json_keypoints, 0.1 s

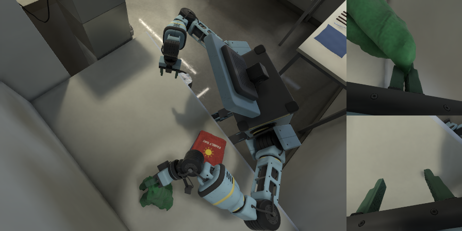R 419 -274 220, 0 0 -100, -90 44 0, 71. L 655 270 338, 77 7 -64, 60 27 75, 5. Base. Camera 639 322 1117, -18 -36 -92, -96 27 8
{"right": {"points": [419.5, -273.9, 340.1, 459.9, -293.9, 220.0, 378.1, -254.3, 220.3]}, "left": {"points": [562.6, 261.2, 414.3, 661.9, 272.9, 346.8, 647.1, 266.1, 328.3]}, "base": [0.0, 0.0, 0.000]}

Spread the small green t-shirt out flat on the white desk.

{"right": {"points": [419.5, -274.0, 340.1, 460.0, -294.0, 220.0, 378.2, -254.4, 220.2]}, "left": {"points": [551.0, 249.1, 432.3, 656.1, 258.6, 374.2, 645.6, 254.0, 357.9]}}
